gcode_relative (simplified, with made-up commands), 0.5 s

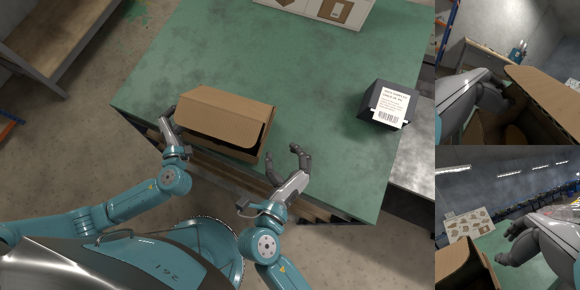R 441 -173 152, 81 44 -40, 54 -81 21, 43, tips 15 18 125, 21 76 126, 4 76 126. L 498 117 109, 95 -18 -26, -21 -97 -10, 0, tips 17 -41 122, 21 -54 125, 3 -52 124. Base. Camera 243 -131 707, 28 19 -94, 36 -93 -8

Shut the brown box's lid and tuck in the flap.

T1 G91 G1 X24.5 Y-4.1 Z30.2 A-14.1 B8.0 C11.3 S56.1
T1 M100 (thumb) 0.0 -1.2 0.0
T1 M100 (index) 0.0 1.1 0.0
T1 M100 (middle) 0.0 1.4 0.0
